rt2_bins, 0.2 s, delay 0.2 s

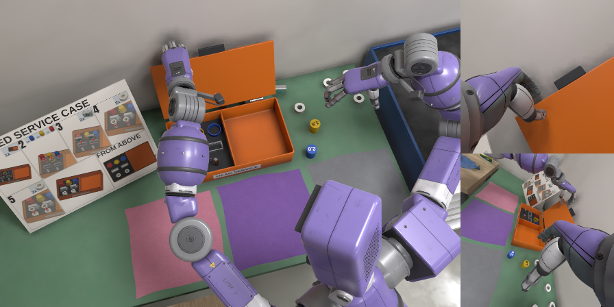R 405 -307 253, 0 0 -100, 71 70 0, 96, tips 15 -12 123, 21 106 124, 4 106 125, -13 107 122. L 780 -50 261, 53 -25 -81, -73 35 -59, 37, tips 15 -21 124, 21 -73 125, 4 -73 125, -12 -73 122. Base. Camera 114 297 1300, 33 -25 -91, -64 -77 -3

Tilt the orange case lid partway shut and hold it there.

0 128 128 128 128 128 128 0 128 128 128 128 128 128 128 128 128 128 128 128 128 128 121 128 128 128 158 128 128 128 128 128 128 128 128 128 128 128 128 128 128 128
